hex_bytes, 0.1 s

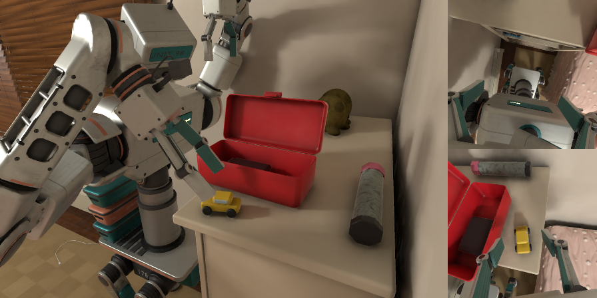R -35 221 415, 57 82 -7, -15 1 -99, 81. L -8 63 888, 0 100 0, -49 0 -87, 144. Camera 635, -2 38 92, 100 5 0

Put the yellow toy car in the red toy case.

7FE7E580C7B37E88556F6800800800800800800001
